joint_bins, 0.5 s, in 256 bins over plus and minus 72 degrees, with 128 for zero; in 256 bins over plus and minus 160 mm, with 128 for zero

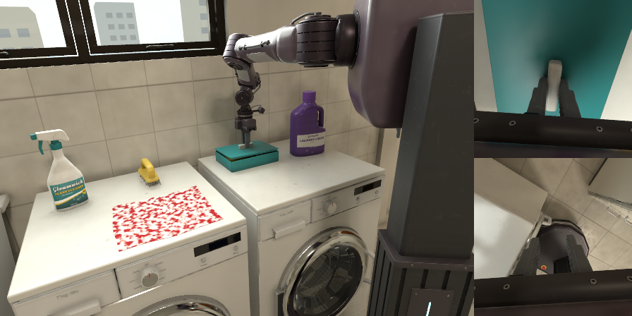R joints 100 37 -115 102 -69 4 -6, 470 -159 991, 1 0 -100, -33 -94 -1, 36. L joints 88 48 -117 54 -68 15 -135, 546 460 927, -4 0 -100, -82 -58 3, 15. Torso joints 836. Base. Camera -678 310 1335, 92 15 -35, 14 -99 -5

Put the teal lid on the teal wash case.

128 128 128 128 128 128 128 83 126 126 128 125 130 129 128 3 128 128 128 128
